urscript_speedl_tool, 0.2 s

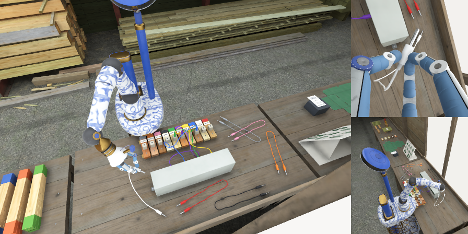R -218 797 342, 50 84 -21, -44 4 -90, 6, tips 0 -22 146, 7 1 148, -3 2 146. Base. Camera 1092, -2 77 64, 100 3 0

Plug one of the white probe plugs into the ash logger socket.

speedl(in_tool([0.000, 0.000, 0.000, 0.00, 0.00, 0.00]), a=5)
rq_move(233)
set_thumb([0.000, 0.000, 0.000])
set_index([0.000, 0.000, 0.000])
set_middle([0.000, 0.000, 0.000])
set_base([-0.026, 0.041, 0.00])
